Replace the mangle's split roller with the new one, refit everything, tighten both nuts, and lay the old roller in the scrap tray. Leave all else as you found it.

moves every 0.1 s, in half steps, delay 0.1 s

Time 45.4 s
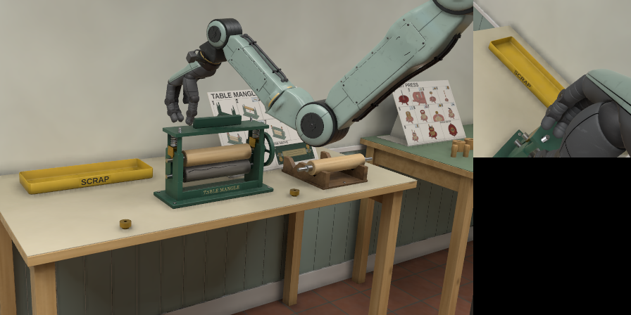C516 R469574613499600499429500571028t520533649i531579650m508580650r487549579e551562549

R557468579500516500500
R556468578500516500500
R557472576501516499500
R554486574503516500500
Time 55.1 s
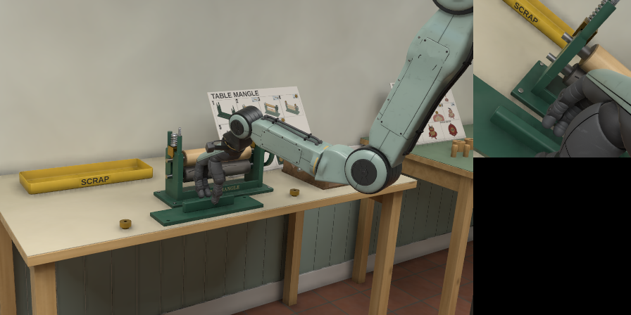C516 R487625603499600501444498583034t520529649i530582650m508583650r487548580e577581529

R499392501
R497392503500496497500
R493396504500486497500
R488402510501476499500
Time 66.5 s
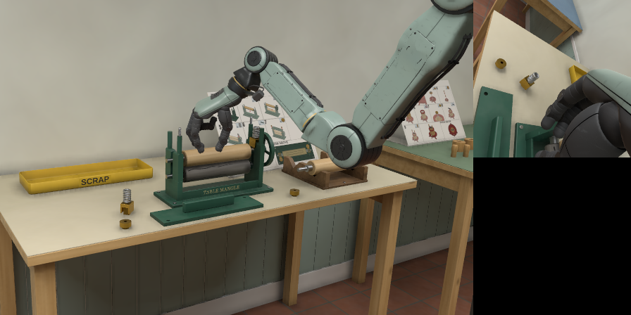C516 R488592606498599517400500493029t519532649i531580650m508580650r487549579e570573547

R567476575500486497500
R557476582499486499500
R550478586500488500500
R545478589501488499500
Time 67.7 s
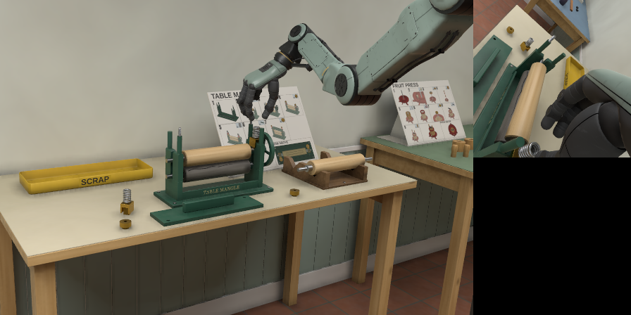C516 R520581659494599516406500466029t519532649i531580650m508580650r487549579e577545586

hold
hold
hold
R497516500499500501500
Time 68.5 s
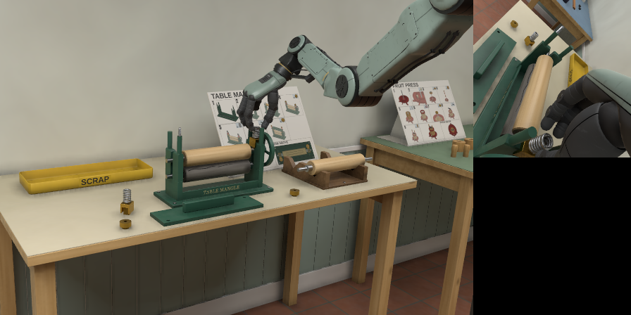C516 R520589660494598516406500465025t520534649i531577650m508578650r487549579e578546586

Rt500504500i500493499m500495500
Ri500493499m500495500
Rt500499500i500498500m500495500
Rt500503499i499498499m500499499
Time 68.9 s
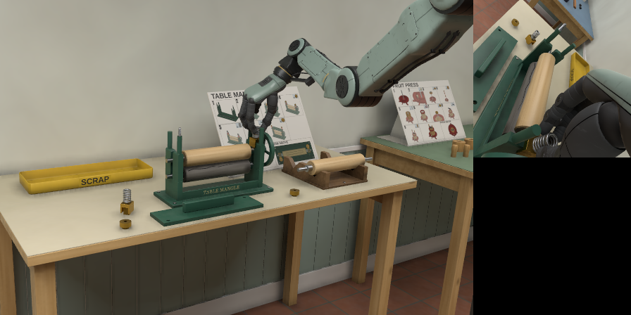C516 R520590660494598516406500465015t519538649i531570650m508572650r487549579e578546586

Rt501510497i499496498m500497498r500500498
Rt502516496i499494498m500496498r500500496
Rt501512497i499495498m500496498
Rt501510497r500500497
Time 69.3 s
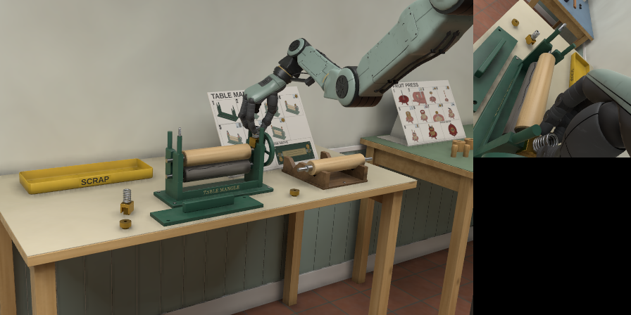C516 R520590660494599516406500465012t519539648i531569650m508571650r487549578e578546586

Ri498493498m500495498r500500497
Rr500500497
Rt502509498i499494498r500500497
Rr500501497
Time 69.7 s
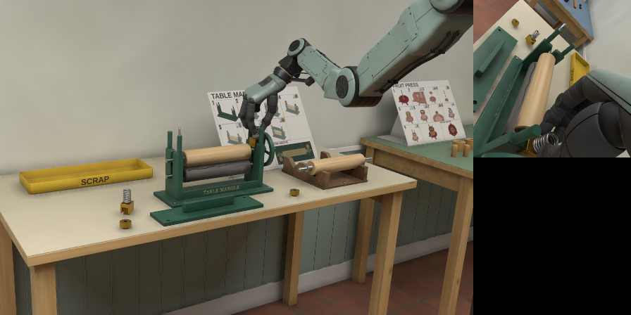C516 R520590660494599516406500465012t519540648i531570650m508571650r487549574e578546586

R500494500
R500484500r500501497
R500468500
R500452500r500501497
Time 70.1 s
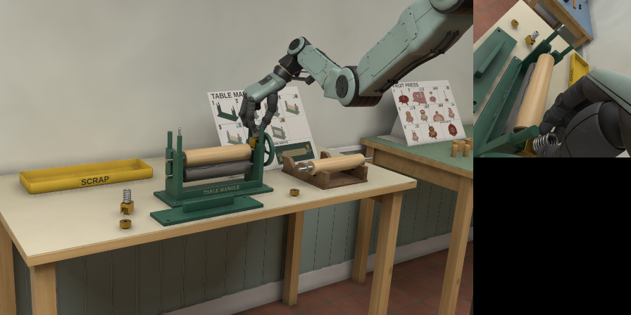C516 R520589660494599516406500465012t519539648i531569650m508571650r487550570e578545586

R503442494500504500500
R504442487500514500500
R507456481499524499500t502511497r500501500
R511478474499530499500t502512497i498493498
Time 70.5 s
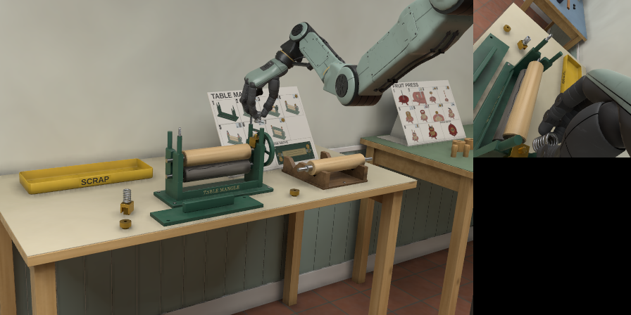C516 R520577659494598517405500470012t519539648i531569650m508571650r487551567e578546586

R511494471499534501500t502514496m499494498
R512502470499534501500i498492497m499494497
R512506470500534500500
R511508471500534500500
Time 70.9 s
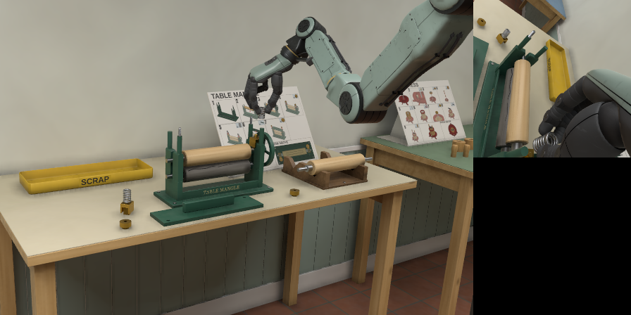C516 R523574653498599517400499495011t519540648i531570650m508571650r487552568e580556577

R511510471497534500500
R512512473497534500500
R512514473500534500500
R512516470500534500500
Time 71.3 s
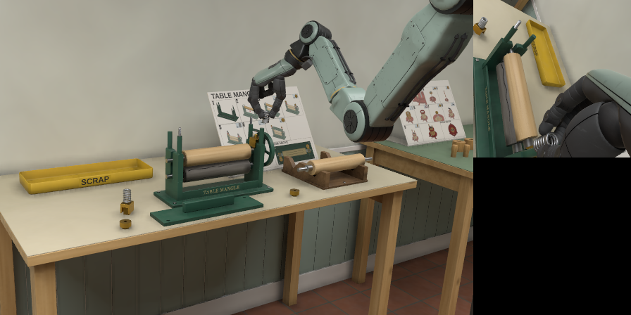C516 R526576646502599516402499521011t519540648i531569650m508570649r487552568e582565568

R512518470500536500500
R511522471499536499500
R511528471499534499500
R512536473500534500500
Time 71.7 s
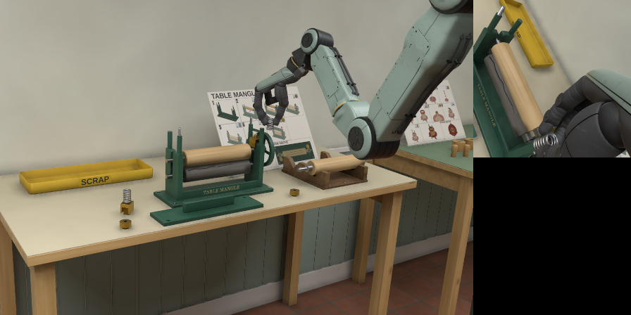C516 R529580640506599514412499548011t519540648i531569650m508570649r487552568e583572557

R511550471500534500500
R512566473500532500500
R509584479500524500500
R504596487500514500500
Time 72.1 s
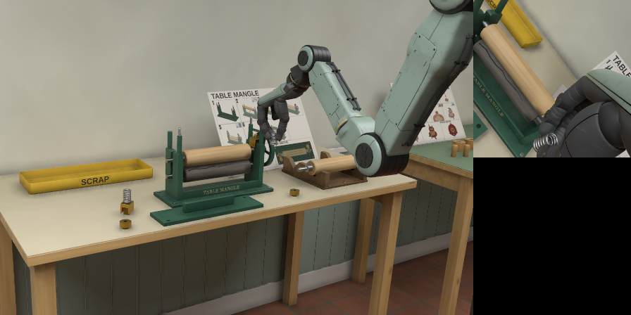C516 R531592634509599512427499569011t519540648i531569650m508570649r487552568e586579544

R500602494500506500500
R501604499
R501594499
R500574500
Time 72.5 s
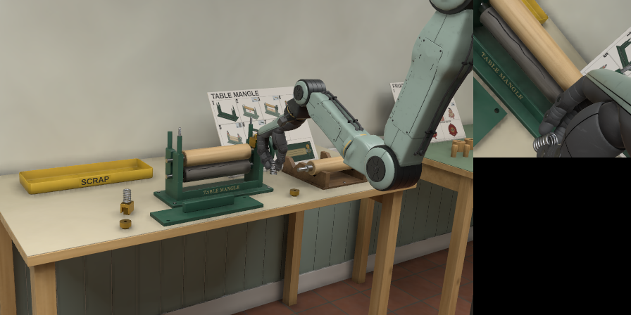C516 R532614632510599510433499574011t519540648i531569650m508570649r487552568e590583535

R500548500
R500522500
hold
hold
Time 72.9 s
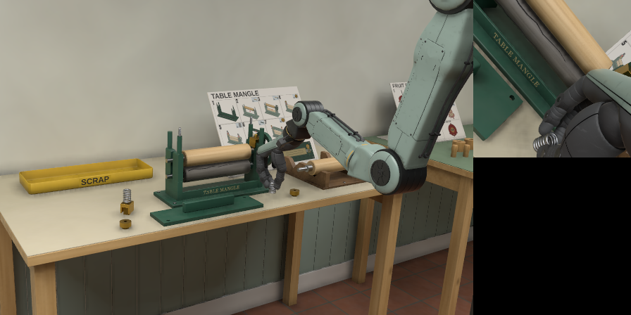C516 R532626632510599511432499574011t519540648i531569650m508570649r487552568e591583532

hold
Rm500495498
R499502499501500499500
R498516496503500497500
R498530493504500496500t501511497i499494498m500497499
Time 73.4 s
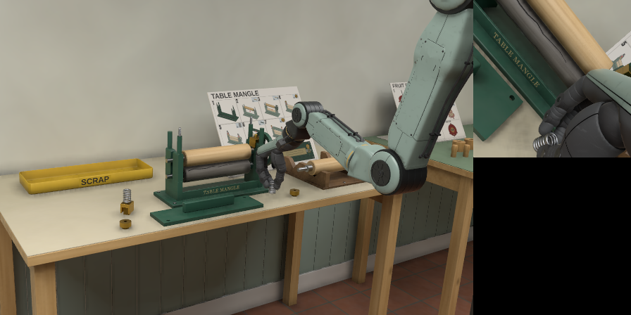C516 R532626632511599512432499574011t519540648i531569650m508571649r487552568e591584532

R500526494t500504499i500498499m500499499
R500514497t500499500i500501500m500500499
Rm500500499
Rt500499500i499501500m500501500
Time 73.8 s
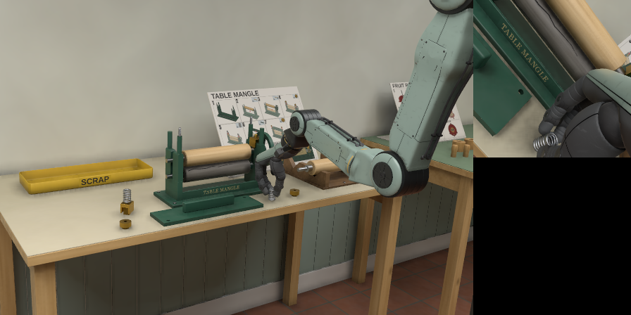C516 R532631631512598513432499574014t519539649i531570650m508572649r487552568e592584530

Rt500499500
Rt501497500i500503500m500503500
Rt501493500i500509500m500508500r500499503
Rt501492500i500511500m500510501r500499506
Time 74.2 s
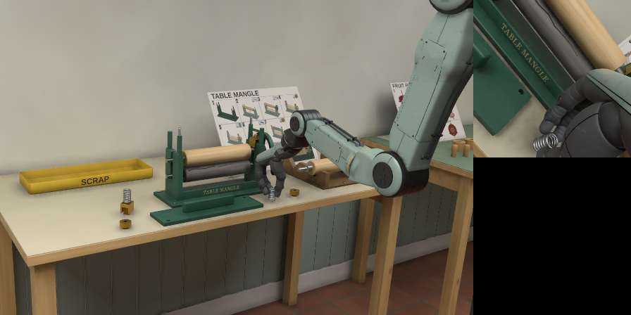C516 R532631631512598513432499574018t519536649i531573650m508574649r487552568e592584530

Rt500495500i500508500m500507501r500499506
Ri500503500r500499507
R500496500r500499505
R500484500r500498505
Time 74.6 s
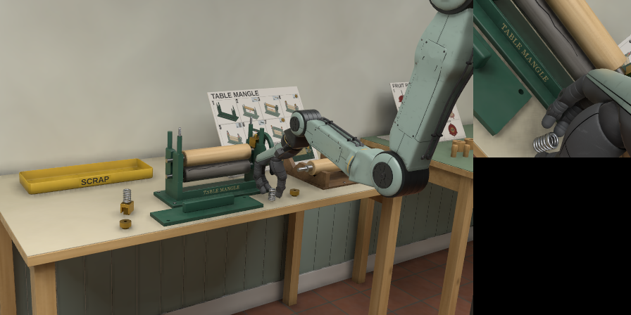C516 R532631631512598513432499574033t520530649i531582650m508582650r487550576e592584530

R500472500
R499468501
R499468501
R500480500
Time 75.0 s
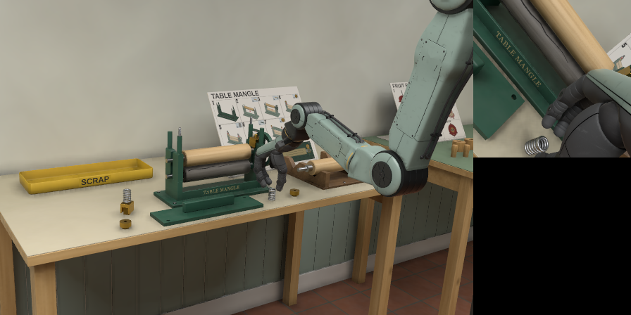C516 R532625631512598513432498574033t520530649i531582650m508582650r487548579e591584531

hold
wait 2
Rt499496501i499506502m500495497
Rt500483503i497521503m499480483
Rt500468501i494532501m499472463
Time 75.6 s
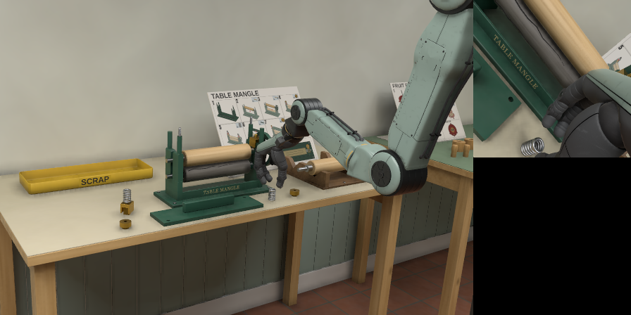C516 R532623631512598513432499574035t519528649i530585651m508579648r487548579e591584531

Rt501465499i491535497m500478450
Rt500472496i493524495m501490459
Rt500485497i495512497m501497480
Rm501499493
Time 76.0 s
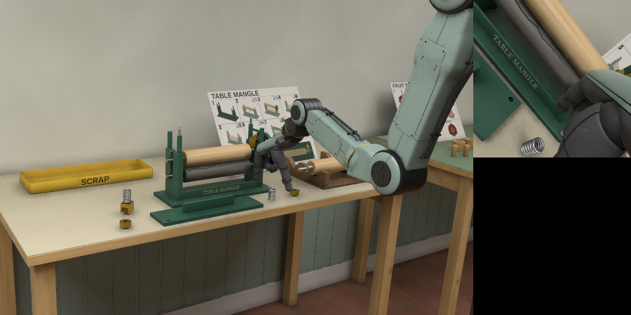C516 R532623631512598513432499574078t519490648i521622650m507553595r487548579e591584531

Rm500500496
Rm500501497
hold
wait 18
R497470500500502500500t500502501i499492502
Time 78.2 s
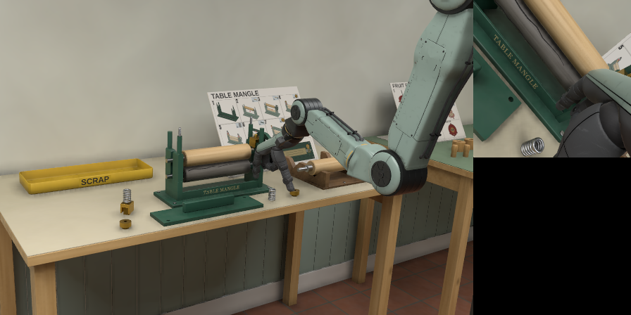C516 R532623631512598513432499574083t519487647i520625648m508553590r487548579e591584531

R496438502500504500500t500505501i499489502
R490424502501508501500t500508501i499486501
R483422503500516503500t500510501i500488500
R472422506500526503500t500510501i500489500
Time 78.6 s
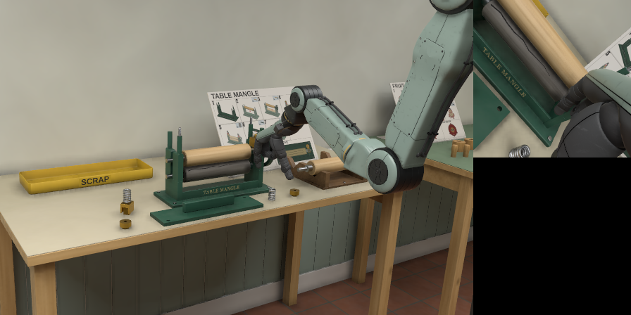C516 R531612631512598513435498576074t519491648i519614650m508553590r487548579e589583534

R463430509500534503500t500507500i500490500
R456446511503540503500t500505499i500489500
R454460511503544503500t500503498i500489500
R454470511502544504500t500506499i500489500
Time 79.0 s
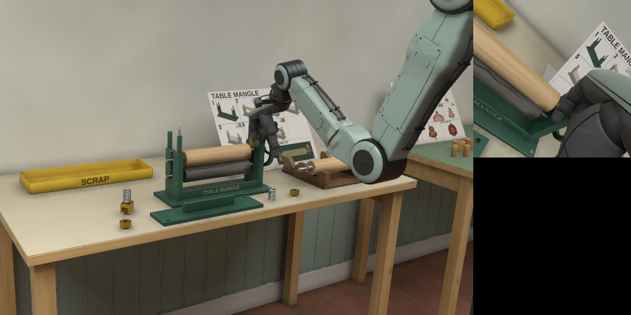C516 R523597633512599511456495590056t520502649i519600650m508553590r487548579e580579540

R455476513503544506500t500509500i500489500
R464480515504544504500t500510500i501489500
R469480518503544503500t500511500i501488500
R477480522502546504500t500511500i501488500
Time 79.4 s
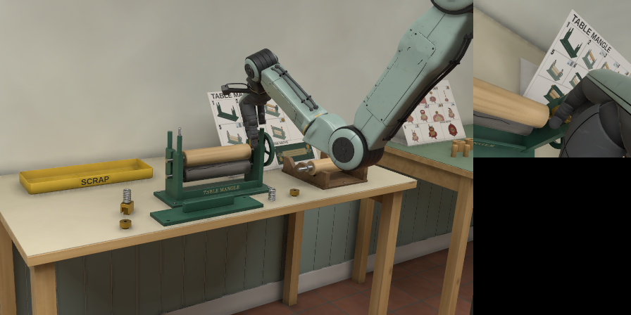C516 R514592636512599509490492599040t520510649i520587650m508552590r487548579e569573545

R485480524503546506500t500512500i500495500
R492480529503544506500t500511500i501495500
R501480531503544506500t500511500i500497500
R509480534502544504500t500511500
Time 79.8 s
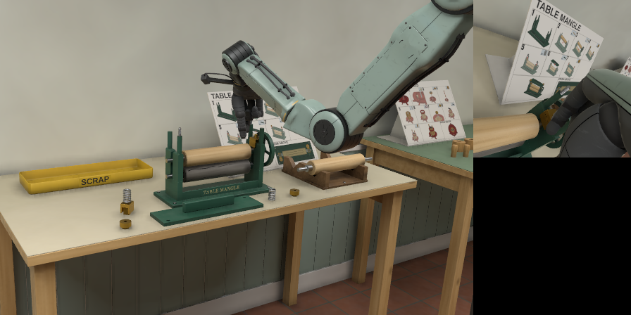C516 R510587641510599506525491596022t519524649i521577650m508553590r487548579e558565552

R515480536503544503500t500511500i500498500
R519480540504544504500t500502499i501495499m500500499
R525480543503544506500t499500500i500499500m500500499
R527482542502544504500t500502500m501500500
